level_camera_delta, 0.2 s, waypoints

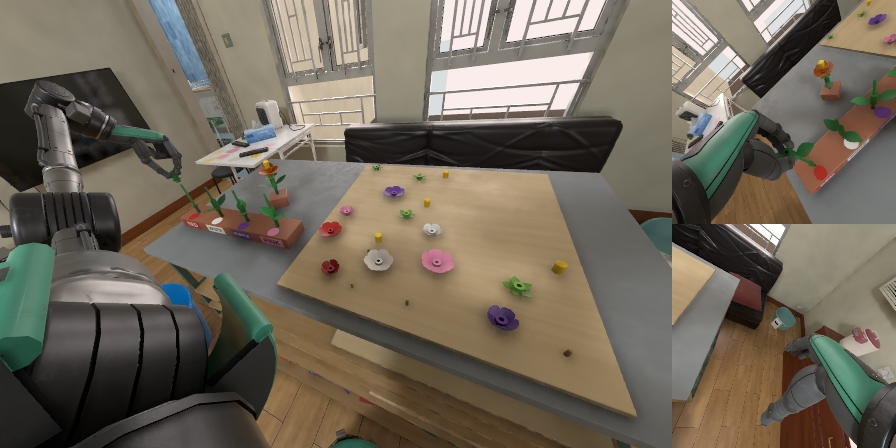R 498 82 -42, 0 100 0, 70 0 72, 96, tips 15 -12 123, 21 106 124, 4 106 125, -13 107 122, -28 104 102. L -478 195 555, 6 100 -2, -62 2 -78, 6, tips 15 -33 124, 24 -55 125, 6 -54 125, -10 -41 60, -21 -40 55. Base. Head 45 30. Camera 1216, -10 62 78, 99 16 0

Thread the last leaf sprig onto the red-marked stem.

R500500500 L501507501500500500494t501495499i499504499m500501499r500500500l500500500 B500500500
